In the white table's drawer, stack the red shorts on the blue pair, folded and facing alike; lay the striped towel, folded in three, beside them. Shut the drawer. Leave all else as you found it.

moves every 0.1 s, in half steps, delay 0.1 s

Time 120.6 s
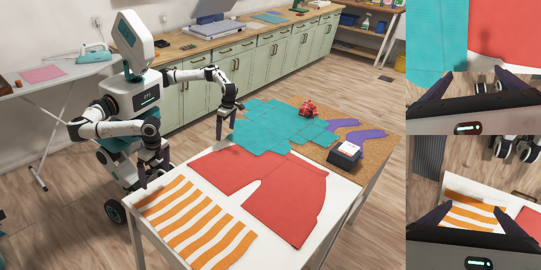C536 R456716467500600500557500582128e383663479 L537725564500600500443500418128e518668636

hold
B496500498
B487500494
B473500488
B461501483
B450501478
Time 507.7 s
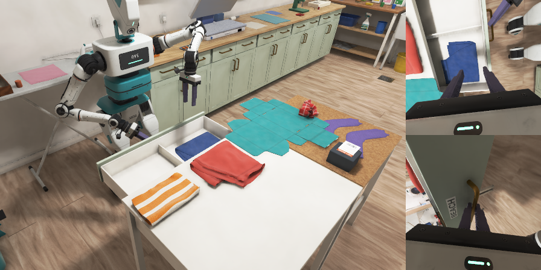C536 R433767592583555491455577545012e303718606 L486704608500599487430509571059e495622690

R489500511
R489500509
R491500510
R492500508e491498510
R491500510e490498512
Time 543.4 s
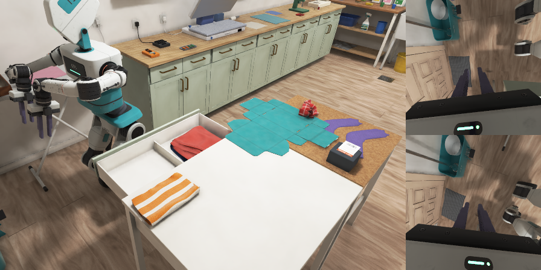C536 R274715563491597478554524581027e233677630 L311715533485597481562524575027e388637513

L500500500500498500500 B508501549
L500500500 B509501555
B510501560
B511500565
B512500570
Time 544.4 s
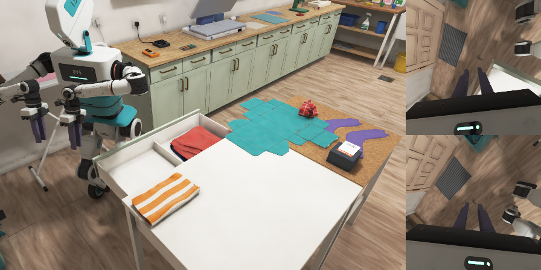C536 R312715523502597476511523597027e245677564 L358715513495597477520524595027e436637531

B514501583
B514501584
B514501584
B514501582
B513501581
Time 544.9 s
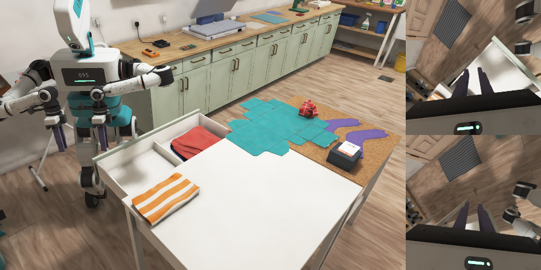C536 R345715508509597478480523595027e269677526 L393715514503597476489524596027e461637555

B513501579
B512501576
B512501572
L500500500 B512501568
B511501564
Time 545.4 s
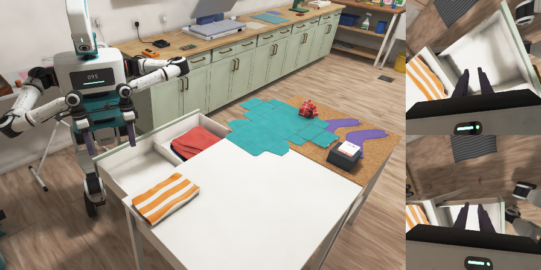C536 R379715505515597482453523585027e301677500 L423715524510597478461524589027e476637583

R498500499 B510500559
B509500554
B508500548
B507501542
B506501536
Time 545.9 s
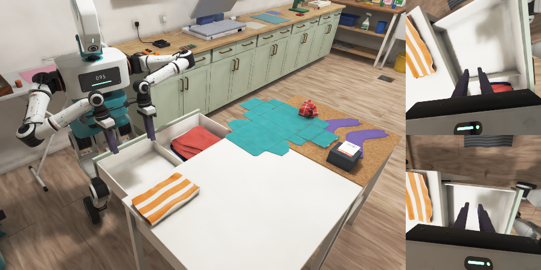C536 R404715508519597485436523573027e329677486 L443715537514597481443524578027e482637606

B504500529
L499500498 B503500522
R498500499 B503500515
R499500498 B502500508
hold
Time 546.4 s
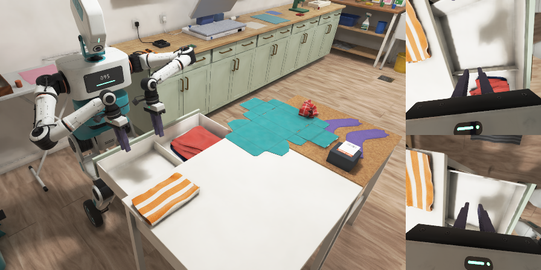C536 R415715512520597487429524566027e343677483 L451715544516597482435524572027e482637617

hold
hold
hold
R506500477499500502505 L504500478500500500505
R512500456499500502511 L510500457502498501511
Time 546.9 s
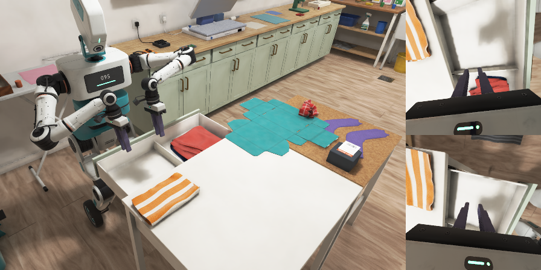C536 R416715512520597487428524566027e343677482 L452715544516597483435524572027e482637617

R516500442499502502500 L513502446501498502500
R517500438499502502517 L514500444501498502517
R520500437499500504500 L517500440
R523500434499500504508 L520500437500498500508
R525500432499502504500 L522502436501498502500
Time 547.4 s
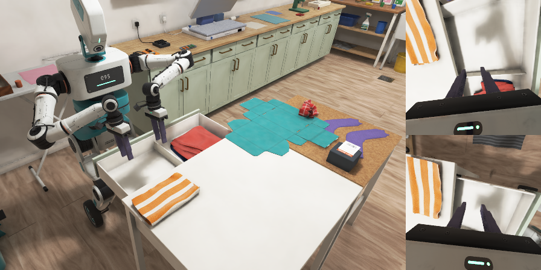C536 R420715497517598487428522566044e342674481 L455715530515598485433521571044e479638607

R526500430499502504507 L523500434501498502507e476504452
R528500429 L525500432499496502500
R528502431499502502500 L527500433500496500503
R529504433 L528504435
R533508434498502499504 L528508435500500500500
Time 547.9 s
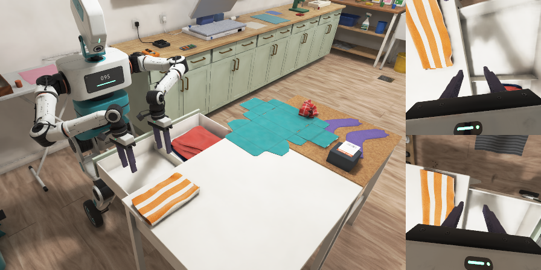C536 R427715478513598488428518567059e346671482 L461715512513598487431518570062e472641593

R532516436498502499500 L530516438
R531522442500502500500 L531524442498500499503
R530528446500504500500 L530528446498500499500
R530530450498504499503 L529530448
R529528454498502499500 L528530452
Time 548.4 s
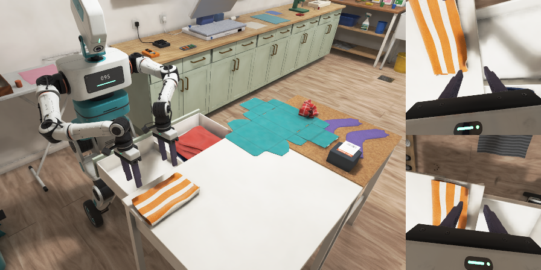C536 R435720461512599488430517569063e355668485 L469720496512599488430517570065e461649579

R525524461 L524526459500500500500
R515516477 L515516475
L505506491499500498500
hold
R502500501 L502500499
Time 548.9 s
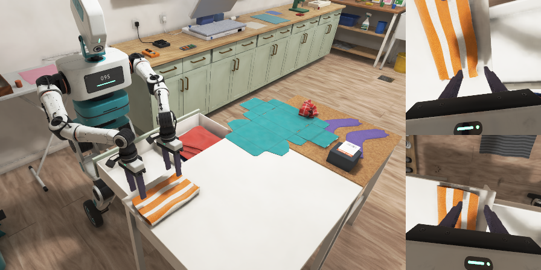C536 R439725453512599488430517569066e362667488 L473725488512599488430516570065e447656568

hold
hold
hold
hold
R500512500501502498497 L502510501
R500522500501502498496 L502522499498500499497
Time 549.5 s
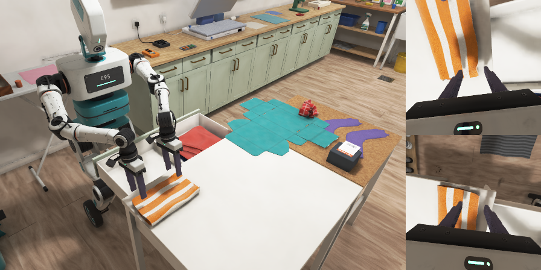C536 R440725453512598487430517569066e362667488 L474725487512598488431517570065e448656569

R501528498499500498500 L501530498497500497500
R501530498 L502530499
R500530500499500498500 L502528499499500498500
R500526500499500498500 L501524498
R501514498 L500514500498500499500
